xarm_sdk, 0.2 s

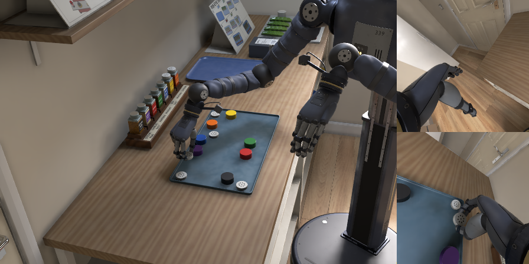R 558 -417 921, 0 0 -100, 99 14 0, 30, tips 15 25 124, 25 71 125, 7 70 124, -9 40 58, -21 40 53. L 565 84 1205, 0 0 -100, -100 0 0, 96, tips 15 12 123, 21 -106 124, 4 -106 125, -13 -107 122, -28 -104 102. Base. Camera 1422 618 1882, -56 -63 -54, -71 70 -7
right.set_servo_cartesian([557.6, -416.6, 921.1, 179.8, -0.1, 98.3])
right.set_gripper_position(266)
right.move_thumb(15.2, 25.3, 123.9)
right.move_index(25.5, 70.5, 124.9)
right.move_middle(6.9, 70.1, 124.4)
right.move_ring(-9.4, 40.0, 58.4)
right.move_little(-21.3, 40.3, 53.2)
left.set_servo_cartesian([565.3, 84.3, 1205.1, 179.9, 0.0, -89.9])
left.set_gripper_position(850)
left.move_thumb(15.1, 12.0, 123.1)
left.move_index(21.1, -105.7, 124.2)
left.move_middle(4.0, -106.2, 125.3)
left.move_ring(-12.5, -106.9, 121.5)
left.move_little(-28.1, -104.4, 102.2)
base.move(0.0, 0.0, 0.0)

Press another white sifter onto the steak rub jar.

right.set_servo_cartesian([557.6, -416.7, 920.7, 179.8, -0.1, 98.3])
right.set_gripper_position(135)
right.move_thumb(20.7, 68.1, 103.7)
right.move_index(21.4, 47.3, 117.0)
right.move_middle(5.6, 49.0, 115.4)
right.move_ring(-9.9, 40.5, 57.7)
right.move_little(-21.0, 40.6, 52.1)
base.move(0.0, -0.1, 0.0)
